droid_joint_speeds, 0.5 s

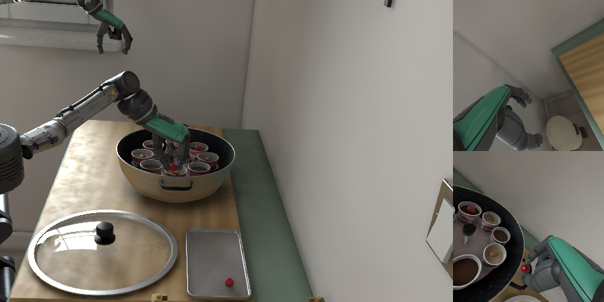R joints 57 76 -45 124 51 -75 57, 504 -306 152, 7 -2 -100, 98 -19 8, 5, tips 15 33 124, 16 62 126, 6 44 69, -10 41 61, -21 40 55. L joints 81 88 -60 107 81 -68 21, 504 415 214, 0 0 -100, -100 1 0, 62, tips 15 -8 125, 24 -86 126, 7 -85 125, -10 -41 66, -21 -39 59. Torso joints 236. Base. Camera 147 -1441 744, 36 83 -42, 93 -35 9

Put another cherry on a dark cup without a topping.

[0.08, -0.53, -0.14, 0.18, -0.35, -0.52, 0.32, 1.00, 0.001, -0.002, 0.001, 0.000, 0.000, 0.000, 0.000, 0.000, -0.002, 0.000, 0.001, -0.002, 0.000, 0.000, 0.000, 0.00, 0.00, 0.00, 0.00, 0.00, 0.00, 0.00, 0.36, 0.000, 0.000, 0.000, 0.000, 0.000, 0.000, 0.000, 0.000, 0.000, 0.000, 0.000, 0.000, 0.000, 0.000, 0.000, 0.000, 0.000, 0.000, 0.000]
